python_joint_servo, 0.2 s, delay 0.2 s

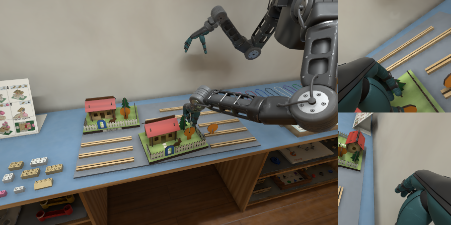R joints 12 19 -22 132 7 -101 30, 459 -160 357, 0 0 -100, 100 0 0, 96, tips 15 -12 123, 21 106 124, 4 106 125, -13 107 122. L joints -2 54 -29 108 67 -46 -37, 396 245 137, -2 0 -100, -52 85 1, 19, tips 15 -30 125, 23 -64 125, 6 -64 125, -10 -40 67. Torso joints 603. Base. Camera 310 996 705, 21 -80 -57, -96 -26 0
right.servo_j([0.201, 0.339, -0.384, 2.299, 0.120, -1.757, 0.516])
right.gripper.move(0.096)
right.move_thumb(0.015, -0.012, 0.123)
right.move_index(0.021, 0.106, 0.124)
right.move_middle(0.004, 0.106, 0.125)
right.move_ring(-0.013, 0.107, 0.122)
left.servo_j([-0.033, 0.944, -0.511, 1.880, 1.175, -0.803, -0.646])
left.gripper.move(0.019)
left.move_thumb(0.015, -0.030, 0.125)
left.move_index(0.023, -0.064, 0.125)
left.move_middle(0.006, -0.064, 0.125)
left.move_ring(-0.010, -0.040, 0.067)
torso.move(0.603)
base.move(0.000, 0.000, 0.000)

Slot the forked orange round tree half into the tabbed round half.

right.servo_j([0.204, 0.338, -0.384, 2.299, 0.121, -1.760, 0.516])
left.servo_j([-0.193, 0.939, -0.534, 2.053, 0.945, -0.741, -0.503])
left.move_ring(-0.010, -0.040, 0.066)
torso.move(0.602)
